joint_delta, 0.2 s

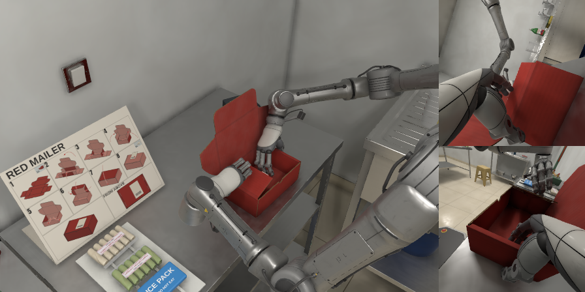R joints 44 34 -55 81 92 -69 -43, 567 -101 24, -30 -1 -95, 4 100 -3, 55, tips 13 15 134, 25 86 135, 6 87 135, -11 87 131. L joints 19 19 -6 86 99 -78 -109, 601 101 93, 39 -68 -62, 38 73 -57, 85, tips 10 -1 134, 25 -103 135, 6 -101 135, -11 -101 131. Torso joints 901. Base. Camera 68 854 1001, 48 -60 -64, -78 -62 1

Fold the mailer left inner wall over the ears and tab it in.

R502496494491497497501501t500500500i500500500m500500500r499504501 L480500474552428551539481t500485501i499511501m500504500r500503500
